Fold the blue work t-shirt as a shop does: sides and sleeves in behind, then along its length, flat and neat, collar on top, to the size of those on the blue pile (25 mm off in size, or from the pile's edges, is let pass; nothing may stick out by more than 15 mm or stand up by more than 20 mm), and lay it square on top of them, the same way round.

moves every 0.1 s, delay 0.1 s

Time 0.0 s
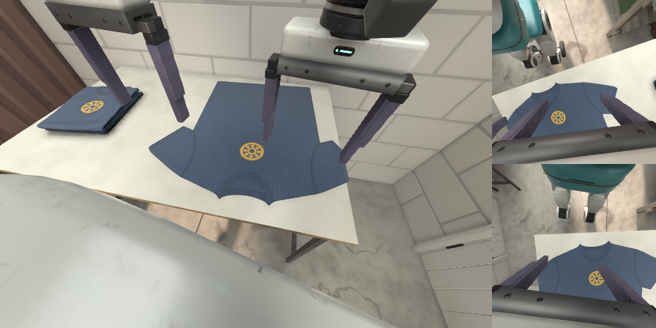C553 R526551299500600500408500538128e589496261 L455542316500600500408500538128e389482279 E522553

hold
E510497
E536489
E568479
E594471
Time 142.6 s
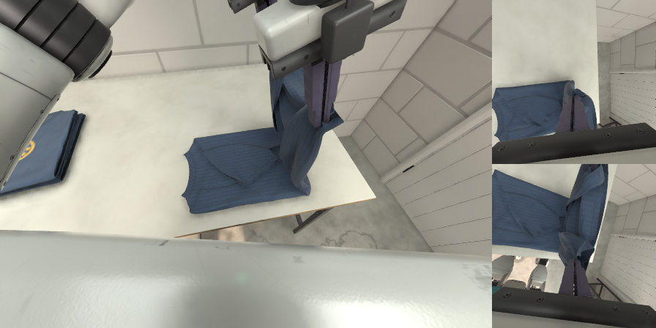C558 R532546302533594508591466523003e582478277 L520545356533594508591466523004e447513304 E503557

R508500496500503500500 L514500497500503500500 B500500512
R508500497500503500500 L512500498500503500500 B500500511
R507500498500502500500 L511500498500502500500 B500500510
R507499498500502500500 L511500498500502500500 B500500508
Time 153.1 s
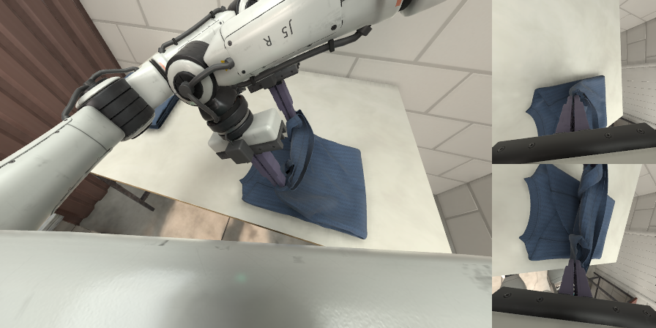C558 R518582290553583484580445478003e549492290 L533582344553583484580445478004e444543304 E503557

R490512503500500498500 L490513503500500498500
R492511502 L492511503
R494508502 L494508501499500499500
R497504501 L497504501
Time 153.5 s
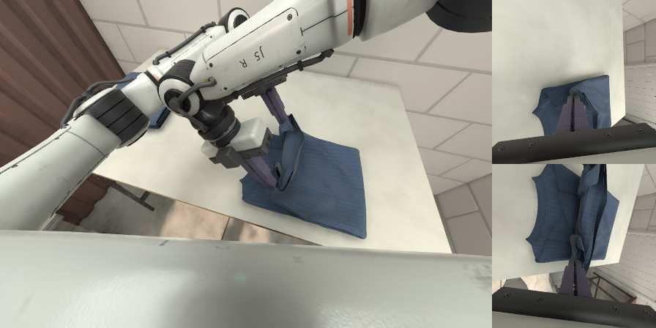C558 R514587291555582483579443478003e543496291 L529587345555582483579443478004e441546304 E503557

hold
L500500500
hold
R500500500500500499500
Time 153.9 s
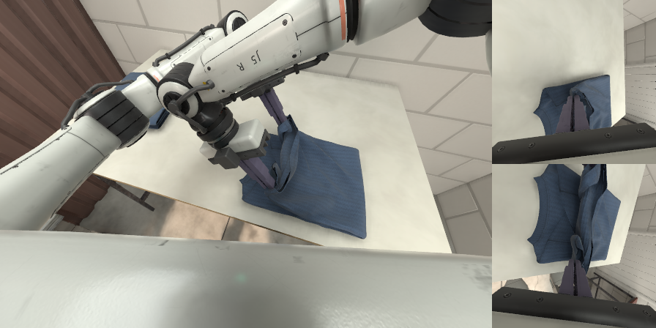C558 R514587291554582484579443478003e543497291 L529587345555582483579443478004e441546304 E503557

hold
hold
hold
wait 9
Re506509505
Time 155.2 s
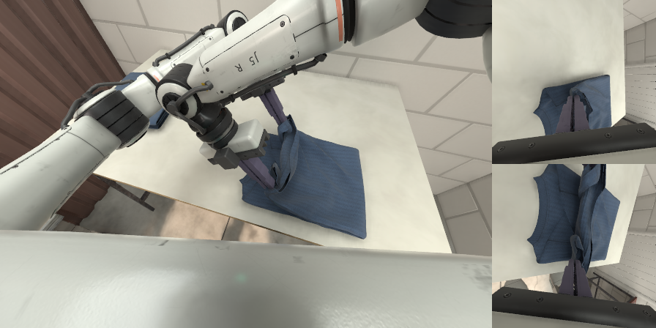C558 R514587291555582484579443478003e542497291 L529587345555582483579443478004e441546304 E503557

Re511519510
Re512523511
Re511524510
R499502500 L499502500500500499500
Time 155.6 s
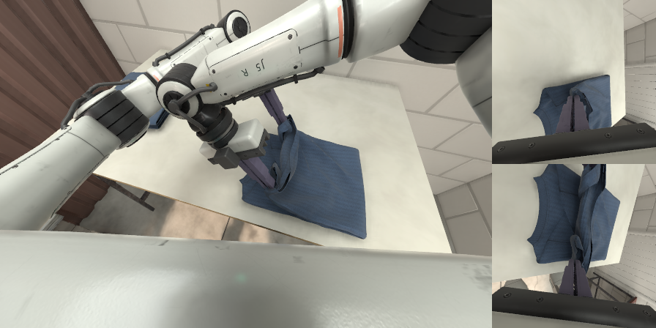C558 R514587291555582484579443478003e547506295 L529587345555582483579443478004e441546304 E503557

R497505501e498511503 L497505501
R495509501499500499500 L495508502500500499500
R493512501499500498500 L493511502500500498500
R493514502500499497500 L493513502
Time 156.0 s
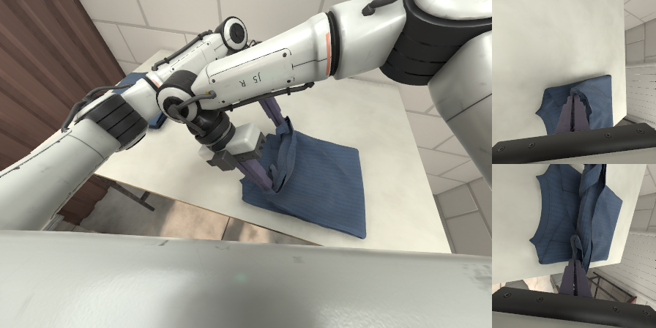C558 R512591291556581483578441478003e544511296 L527591346556581483578441478004e438549303 E503557

R493514502500499498500 L494514502500500498500
R495514501499500498500 L495514503500499498500
R495515501499500498500 L495514503499499497500
R496515501500500498500 L496515502499500497500
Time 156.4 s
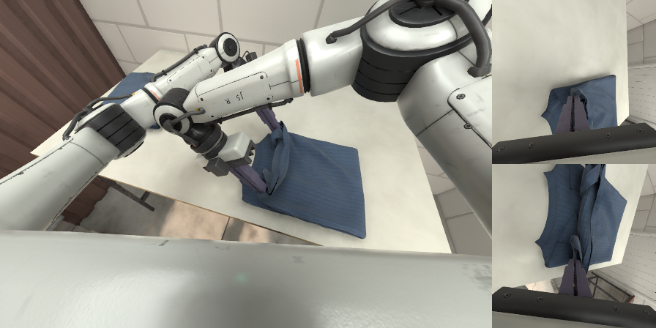C558 R509597292559579482576438479003e539516296 L524597347559579483576439479004e436553302 E503557

R496515501500500498500 L496515501499500497500
R497513501499500498500 L497513501
R498510500499500498500e494512499 L498510501500500498500
R499505500e499510500 L499506500e498501501
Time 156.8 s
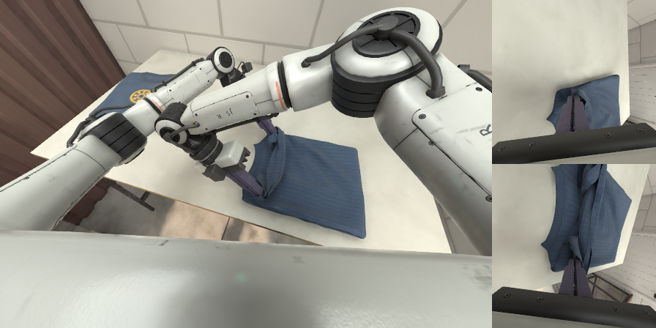C558 R508602292562576481574435480003e535521295 L523602347562577482574436479004e436557300 E503557

hold
R500500500
hold
hold
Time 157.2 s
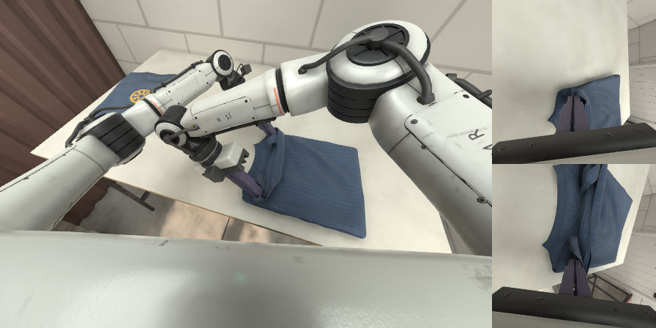C558 R508603292562576481574435480003e535522295 L523603347562577482574436479004e435556300 E503557

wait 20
R500500500500500500515 L500500500500500500515
hold
hold
hold
hold
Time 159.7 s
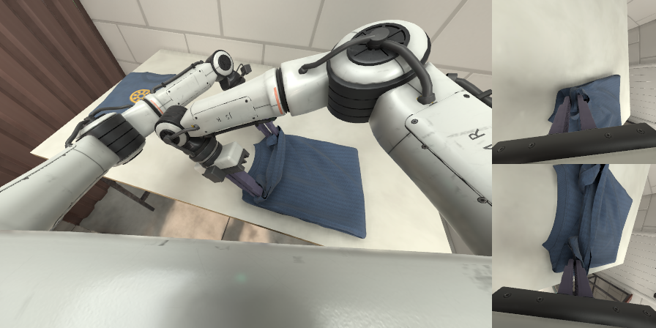C558 R508603292562576481574435480018e535522295 L523603347562577482574436479019e435556300 E503557

hold
hold
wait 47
R496499501501500503503 L497499502500500503500
R493497502502500506506 L493498503501500507506
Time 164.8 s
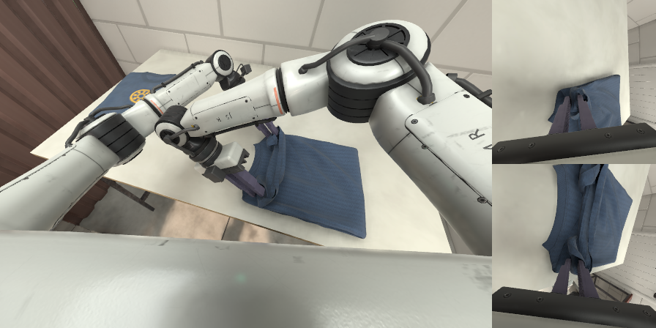C558 R508603292561577482574436480018e535522296 L523603347561577482574436479019e435555301 E503557

R490495504503500510500 L490495503503500510500
R488492504504500513511 L488492503504500513510
R488489503504500514500 L488489504504500514500
R489487503504500514505 L490487503504500514505
